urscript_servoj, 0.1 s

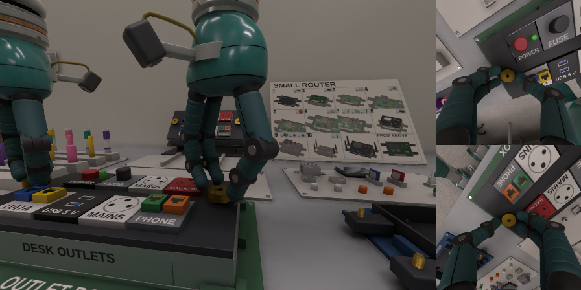R joints 124 40 -75 118 98 -87 63, 363 26 68, 2 2 -100, 73 68 3, 26, tips 0 -22 145, 12 21 146, -12 21 147. L joints 142 95 -108 138 -79 77 -55, 373 261 66, 3 3 -100, -53 -85 -4, 25, tips 0 22 145, 12 -21 146, -12 -20 146. Torso joints 358. Base. Camera 184 10 132, 98 11 -16, 11 -99 0
servoj([2.1645, 0.6928, -1.3121, 2.0603, 1.7077, -1.5169, 1.0915]) # right
rq_move(202) # right
set_thumb([0.000, -0.022, 0.145]) # right
set_index([0.012, 0.021, 0.146]) # right
set_middle([-0.012, 0.021, 0.147]) # right
servoj([2.4697, 1.6646, -1.8902, 2.4075, -1.3860, 1.3420, -0.9631]) # left
rq_move(204) # left
set_thumb([0.000, 0.022, 0.145]) # left
set_index([0.012, -0.021, 0.146]) # left
set_middle([-0.012, -0.020, 0.146]) # left
set_torso([0.358])
set_base([0.000, 0.000, 0.0000])

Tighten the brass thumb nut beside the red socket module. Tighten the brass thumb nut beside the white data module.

servoj([2.1214, 0.6994, -1.2749, 2.0590, 1.6983, -1.5333, 0.5618]) # right
rq_move(201) # right
servoj([2.4711, 1.6524, -1.8999, 2.3902, -1.3716, 1.3433, -0.4588]) # left
rq_move(201) # left
set_middle([-0.012, -0.021, 0.146]) # left
set_torso([0.359])
set_base([0.000, 0.000, 0.0001])
